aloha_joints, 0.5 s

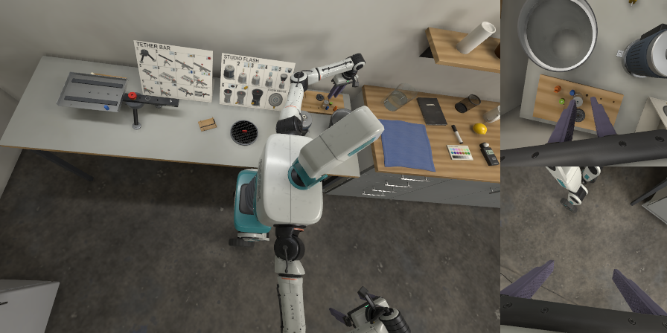R joints 122 90 -101 117 -80 108 -86, 329 -430 254, 0 0 -100, 90 43 0, 128. L joints 41 76 -19 68 71 -106 96, 388 644 176, 0 -1 -100, -92 -39 0, 31. Torso joints 383. Base. Camera -189 -261 1218, 9 36 -93, 99 6 12
[0.708, 1.324, -0.332, 1.183, 1.247, -1.854, 1.669, 0.25, 2.123, 1.564, -1.764, 2.045, -1.398, 1.886, -1.506, 1.00, 0.383, 0.000, 0.000, 0.000]

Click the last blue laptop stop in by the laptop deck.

[0.824, 1.130, -0.369, 0.917, 1.021, -1.761, 2.118, 0.25, 2.123, 1.564, -1.764, 2.045, -1.398, 1.886, -1.506, 1.00, 0.383, 0.000, 0.000, 0.000]
